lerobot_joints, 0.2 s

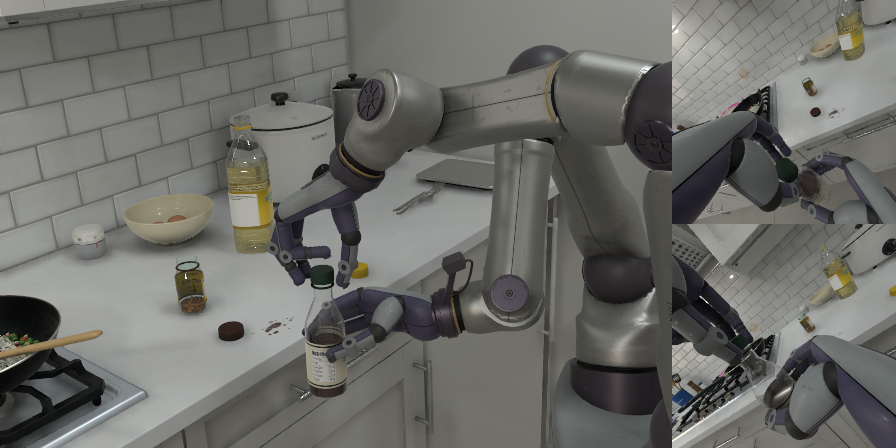R joints -58 40 127 66 -74 48, 447 63 1008, 77 58 -26, 60 -80 0, 43, tips 17 19 137, 25 77 138, 5 79 138, -14 78 134. L joints -41 9 111 -40 43 41, 444 61 1105, 0 0 -100, -95 33 0, 39, tips 17 -24 137, 25 -79 138, 5 -79 138, -11 -30 88. Camera 286 935 1505, 14 -92 -35, -99 -13 -7
{"right_j1.pos": -58.2, "right_j2.pos": 40.2, "right_j3.pos": 127.1, "right_j4.pos": 66.4, "right_j5.pos": -73.8, "right_j6.pos": 48.5, "right_grip.pos": 41, "right_thumb_x.pos": 17.0, "right_thumb_y.pos": 18.8, "right_thumb_z.pos": 136.7, "right_index_x.pos": 24.8, "right_index_y.pos": 77.1, "right_index_z.pos": 137.6, "right_middle_x.pos": 5.5, "right_middle_y.pos": 79.2, "right_middle_z.pos": 137.8, "right_ring_x.pos": -14.2, "right_ring_y.pos": 78.2, "right_ring_z.pos": 134.1, "left_j1.pos": -40.6, "left_j2.pos": 9.1, "left_j3.pos": 110.6, "left_j4.pos": -39.8, "left_j5.pos": 43.0, "left_j6.pos": 40.9, "left_grip.pos": 37, "left_thumb_x.pos": 17.0, "left_thumb_y.pos": -23.7, "left_thumb_z.pos": 136.8, "left_index_x.pos": 25.0, "left_index_y.pos": -78.9, "left_index_z.pos": 137.9, "left_middle_x.pos": 5.5, "left_middle_y.pos": -79.0, "left_middle_z.pos": 137.7, "left_ring_x.pos": -10.9, "left_ring_y.pos": -30.4, "left_ring_z.pos": 87.7}

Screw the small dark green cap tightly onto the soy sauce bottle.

{"right_j1.pos": -58.2, "right_j2.pos": 40.1, "right_j3.pos": 127.1, "right_j4.pos": 66.4, "right_j5.pos": -73.7, "right_j6.pos": 48.4, "right_grip.pos": 27, "right_thumb_x.pos": 18.7, "right_thumb_y.pos": 53.8, "right_thumb_z.pos": 126.7, "right_index_x.pos": 23.8, "right_index_y.pos": 59.1, "right_index_z.pos": 132.2, "right_middle_x.pos": 5.5, "right_middle_y.pos": 68.0, "right_middle_z.pos": 134.7, "right_ring_x.pos": -14.3, "right_ring_y.pos": 72.9, "right_ring_z.pos": 132.9, "left_j1.pos": -40.5, "left_j2.pos": 9.1, "left_j3.pos": 110.6, "left_j4.pos": -39.8, "left_j5.pos": 43.0, "left_j6.pos": 40.9, "left_grip.pos": 31, "left_thumb_x.pos": 16.0, "left_thumb_y.pos": -28.7, "left_thumb_z.pos": 136.8, "left_index_x.pos": 25.0, "left_index_y.pos": -73.8, "left_index_z.pos": 137.9, "left_middle_x.pos": 5.5, "left_middle_y.pos": -74.0, "left_middle_z.pos": 137.7, "left_ring_x.pos": -10.8, "left_ring_y.pos": -30.0, "left_ring_z.pos": 87.4}
